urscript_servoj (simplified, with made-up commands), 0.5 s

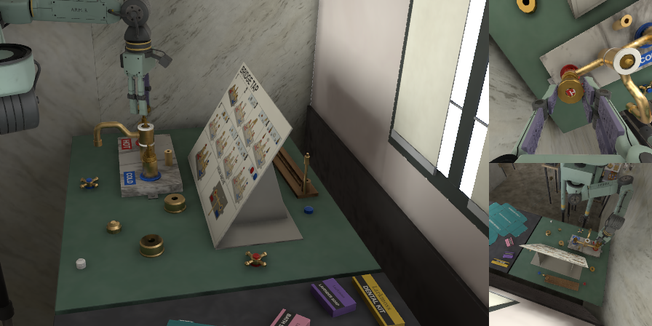R joints -109 108 82 119 -109 -88 -163, 511 297 896, 0 0 -100, -48 -88 0, 39. Torso joints 613. Base. Camera 427 -1116 1456, 22 86 -46, 97 -24 2
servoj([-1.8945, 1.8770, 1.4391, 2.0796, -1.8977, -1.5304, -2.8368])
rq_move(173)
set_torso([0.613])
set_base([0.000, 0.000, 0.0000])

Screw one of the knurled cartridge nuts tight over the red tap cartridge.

servoj([-1.8852, 1.8392, 1.4961, 2.0964, -1.8367, -1.4970, -2.8489])
rq_move(189)
